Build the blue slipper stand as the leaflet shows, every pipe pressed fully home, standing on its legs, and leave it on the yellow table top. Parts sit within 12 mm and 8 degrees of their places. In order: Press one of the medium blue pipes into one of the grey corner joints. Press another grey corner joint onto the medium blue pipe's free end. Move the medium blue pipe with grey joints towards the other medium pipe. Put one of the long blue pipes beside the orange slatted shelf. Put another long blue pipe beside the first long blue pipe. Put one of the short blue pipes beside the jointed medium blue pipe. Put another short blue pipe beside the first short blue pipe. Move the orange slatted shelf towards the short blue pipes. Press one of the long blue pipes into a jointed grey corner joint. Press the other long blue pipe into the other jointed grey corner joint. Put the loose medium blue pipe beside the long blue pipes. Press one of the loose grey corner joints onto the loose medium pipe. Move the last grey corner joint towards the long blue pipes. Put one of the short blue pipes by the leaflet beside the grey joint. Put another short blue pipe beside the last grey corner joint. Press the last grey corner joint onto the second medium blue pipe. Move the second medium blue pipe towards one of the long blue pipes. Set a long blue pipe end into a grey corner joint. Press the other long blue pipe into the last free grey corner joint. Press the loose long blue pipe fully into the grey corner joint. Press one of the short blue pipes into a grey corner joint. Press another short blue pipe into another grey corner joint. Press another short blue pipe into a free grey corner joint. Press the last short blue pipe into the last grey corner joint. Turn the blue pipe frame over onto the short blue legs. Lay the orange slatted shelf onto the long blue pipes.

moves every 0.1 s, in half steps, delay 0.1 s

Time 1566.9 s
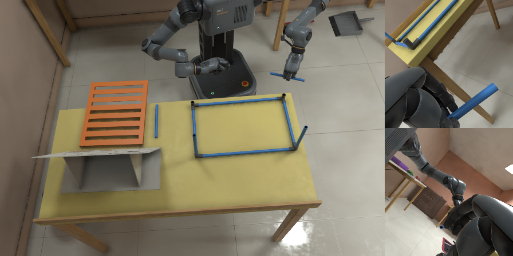C560 R522820522563577513575436515042t516517624i526576624m506576625r487540567e426829577 L603830514500600500537500593007t515471624i524447624m506448624r486457556e660783614

R500460500e501460501 L500460500e500460500
R500458500e500458500 L500458500e500458500
R500458500e500458500 L500458500e500458500
R500458500e500458500 L500460500e500458500
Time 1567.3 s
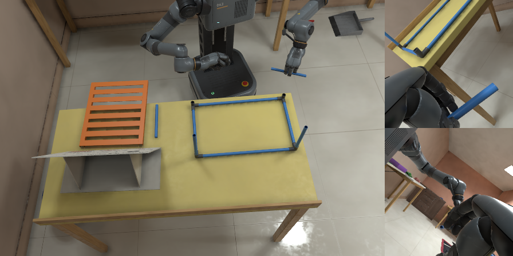C560 R522811522563577513575436515042t516517624i526576624m506576625r487540567e426819577 L603821514500600500537500593007t515471624i524447624m506448624r486457556e660774614

R500458500e500458500 L500460500e500458500
R500458500e500458500 L500458500e500458500
R500462500e500458503 L499458501e500460500
R499466501e500458506 L499464501e500460500
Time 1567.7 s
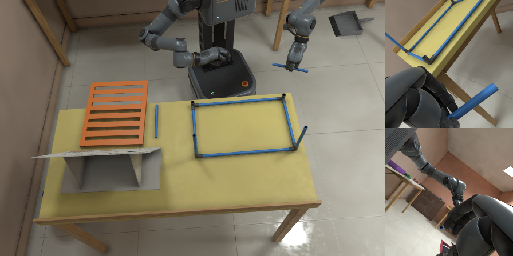C560 R522802522563577513575436515042t516517624i526576624m506576625r487540567e426810577 L603812514500600500537500593007t515471624i524447624m506448624r486457556e660765614

R499472501e500464506 L500474500e500466500
R500480500e500476503 L501480499e500476500
R501486499e500486500 L500486500
L500492500
